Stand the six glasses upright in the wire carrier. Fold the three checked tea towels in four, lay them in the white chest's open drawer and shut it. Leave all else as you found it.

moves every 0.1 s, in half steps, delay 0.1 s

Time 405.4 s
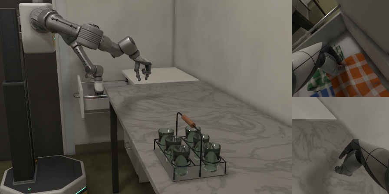C515 R497596717500600500585500553017t515527634i516574636m507547580r489543571e437528625 L409668849491596528472470591000t517458633i518441634m507452568r489453560e354551888

Lt501487495
Lt501487495
Lt501487495
Lt501487495
L498498501t501487495
Lt501487495
Lt501487495
Lt501487495
Lt501487495
Lt500490497i501509497m500500501r500500501
Lt499501499i500498499m500499504r500502505
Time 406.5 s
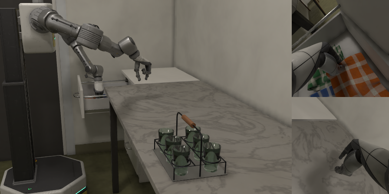C515 R497596717500600500585500553017t515527634i516574636m507547580r489543571e437528625 L409668849491596528472470591000t517458633i518441634m507452568r489453560e354551888

Lt498512501i499487501m499501509r500500507
Lt497515501i498484501m499501510r500502509
Li499486502
Li499494501m500501504r500502504
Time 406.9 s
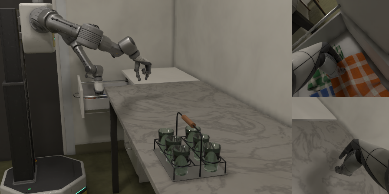C515 R497596717500600500585500553017t515527634i516574636m507547580r489543571e437528625 L409668849491596528472470591013t515470634i517428635m507453578r489455569e354551888

hold
Lm500500501
L500486500
L499464498
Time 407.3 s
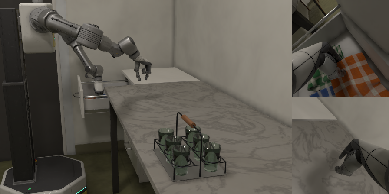C515 R497596717500600500585500553017t515527634i516574636m507547580r489543571e437528625 L409667849491596528472471591019t515474634i516425636m507453580r489457571e354551888

L498438501499500498500
L497420503497498499500
L497410508495496498500
L498408510493496499500
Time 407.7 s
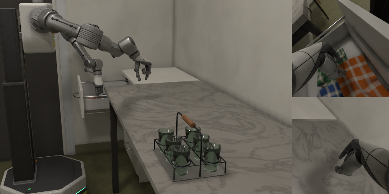C515 R497596717500600500585500553017t515527634i516574636m507547580r489543571e437528625 L409654849492596527471472591019t515474634i516425636m507453580r489457571e351543892

L495410513493494499500
L496408515490494498500
L496408515490494498500
L496408515490494498500
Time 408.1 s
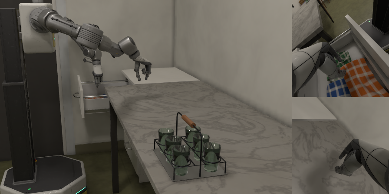C515 R497596717500600500585500553017t515527634i516574636m507547580r489543571e437528625 L408634852494598521467478592019t515474634i516425636m507453580r489457571e345528897

L495414513493494499500
L496422511493494499500
L498434510493494499500
L497448508
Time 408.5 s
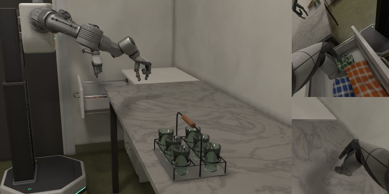C515 R497596717500600500585500553017t515527634i516574636m507547580r489543571e437528625 L407617855495599516462484591019t515474634i516425636m507453580r489457571e339513899

L498468505498498501500
L498486501
hold
hold
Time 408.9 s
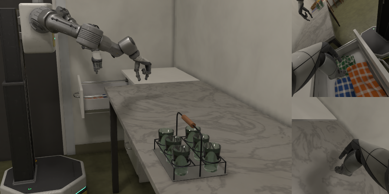C515 R497596717500600500585500553017t515527634i516574636m507547580r489543571e437528625 L407611856494599514461485591019t515474634i516425636m507453580r489457571e336507899

L497502499
L499512492503504501500
L500528485507506501500e526524500
L501544478510508502500
L501552473514512503500
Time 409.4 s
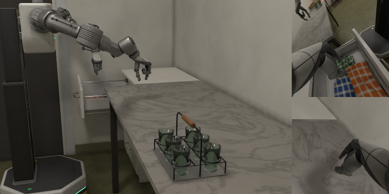C515 R497596717500600500585500553017t515527634i516574636m507547580r489543571e437528625 L407615854494598516463483591019t515474634i516425636m507453580r489457571e339510899

L500556470515512504500
L500556470514512503500t500501500i500499500
L500556470514512503500
L501556471514514503500
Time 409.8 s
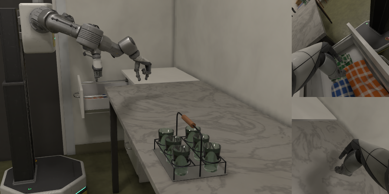C515 R497596717500600500585500553017t515527634i516574636m507547580r489543571e437528625 L408625850493597525471474592019t515474634i516425636m507453580r489457571e346522898

L502556471516514502500
L501558471517512504500t500501500
L498560475514510503500
L497560484510510502500
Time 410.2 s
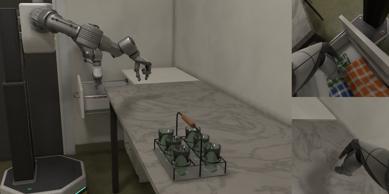C515 R497596717500600500585500553017t515527634i516574636m507547580r489543571e437528625 L408639843493592538482462590020t514475634i516424636m507453580r489457571e353535894

L492560497507506501500
L491558508
L489558516
L490558517
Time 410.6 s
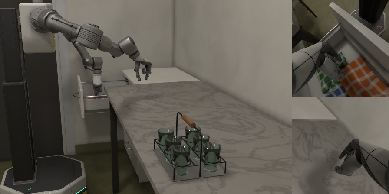C515 R497596717500600500585500553017t515527634i516574636m507547580r489543571e437528625 L408652843493590543486456589021t514475634i516424636m507453580r489457571e356545890

L493552518
L495546518
L496536517
L497526512
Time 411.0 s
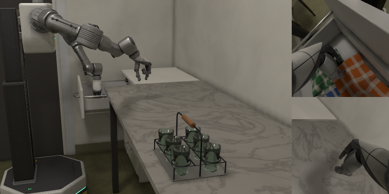C515 R497596717500600500585500553017t515527634i516574636m507547580r489543571e437528625 L406664847493590543486456589021t514475634i516424636m507453580r489457571e356551888

L499512507
hold
L498498501
hold
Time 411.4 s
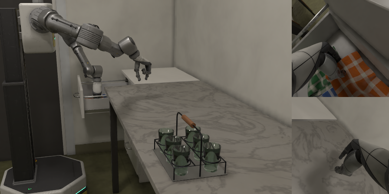C515 R497596717500600500585500553017t515527634i516574636m507547580r489543571e437528625 L406667848493590543486457589021t514475634i516424636m507453580r489457571e356553887

Lt500498500i500502500
Lt501495500i500506500
hold
Lt501496500i500506500
Lt500497500i500506500
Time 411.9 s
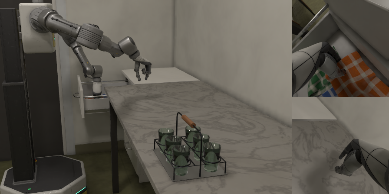C515 R497596717500600500585500553017t515527634i516574636m507547580r489543571e437528625 L406667848493590543486457589014t515471634i517429636m507453580r489457571e356553887

Lt500497500i500506500
Lt500497500i500506500
Lt501496500i501506500
Lt501496500i501506500
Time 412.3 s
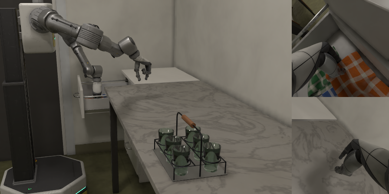C515 R497596717500600500585500553017t515527634i516574636m507547580r489543571e437528625 L406667848493590543486457589007t516468634i517436636m507453580r489457571e356553887

Lt501496500i501507499
Lt501496500i501506499
Lt501496500i501506499
hold
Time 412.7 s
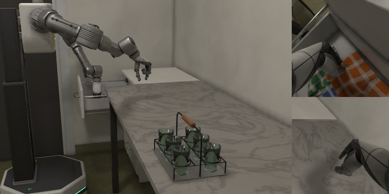C515 R497596717500600500585500553017t515527634i516574636m507547580r489543571e437528625 L406667848493590543486456589000t516463634i518443635m507453580r489457571e356553887

Lt501496500i500504499
Lt501495500i500504499
Lt501494500
Lt501493500
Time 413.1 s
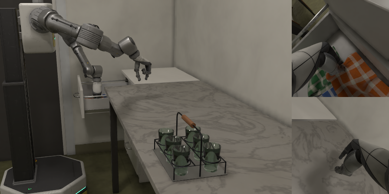C515 R497596717500600500585500553017t515527634i516574636m507547580r489543571e437528625 L406667848493590543486456589000t516462635i518444636m506453580r489457571e356553887

Lt502492499
Lt501491497i501506498
Lt502485495i503514495m500500497r500500497
Lt503479492i504520492
Lt502478492i503521491m500500496r500500497
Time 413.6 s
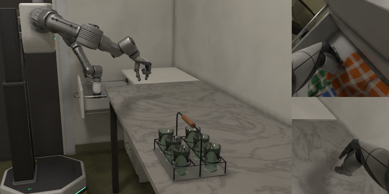C515 R497596717500600500585500553017t515527634i516574636m507547580r489543571e437528625 L406667848493590543486457589000t517460635i518443636m506453580r489457571e356553887

Lt502478492m500500497r500500497
Lt503478492m500500497r500500497
Lt502478492m500500497r500500497
Lt503478492m500500497r500499497
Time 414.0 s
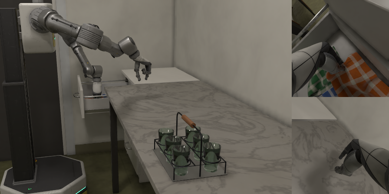C515 R497596717500600500585500553017t515527634i516574636m507547580r489543571e437528625 L406667848493590543486457589000t517460635i520443636m507453575r489457567e356553887

Lt503478492m500500497r500499497
Lt503478492m500500497r500499497
Lt503478492m500500497r500499497
Lt502479492
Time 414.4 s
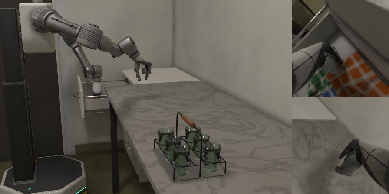C515 R497596717500600500585500553017t515527634i516574636m507547580r489543571e437528625 L406667848493590543486457589000t517460635i520443636m507453571r489455563e356553887

Lt501487495i500512495m500500501r500500501
Lt499501498i497496499m500500506r500501506
Lt498511499i497484499m500499508r500503508
Lt498513499i498482499m500500507r500502507
